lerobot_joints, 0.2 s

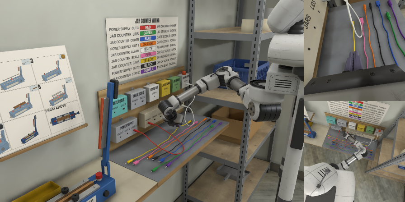R joints 56 101 -112 108 -112 102 144, 703 -209 37, -4 -70 -71, -100 4 1, 2. Torso joints 626. Base. Camera 174 1096 654, 45 -83 -32, -88 -47 -1
{"j1.pos": 55.9, "j2.pos": 100.9, "j3.pos": -112.1, "j4.pos": 107.6, "j5.pos": -112.2, "j6.pos": 102.1, "j7.pos": 144.0, "grip.pos": 2, "t1.pos": 625.8, "forward.pos": 0.0, "left.pos": 0.0, "turn_left.pos": 0.0}

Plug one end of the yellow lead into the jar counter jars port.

{"j1.pos": 51.3, "j2.pos": 102.5, "j3.pos": -113.1, "j4.pos": 106.3, "j5.pos": -108.2, "j6.pos": 102.4, "j7.pos": 147.3, "grip.pos": 0, "t1.pos": 625.2, "forward.pos": 0.1, "left.pos": 0.0, "turn_left.pos": 0.0}
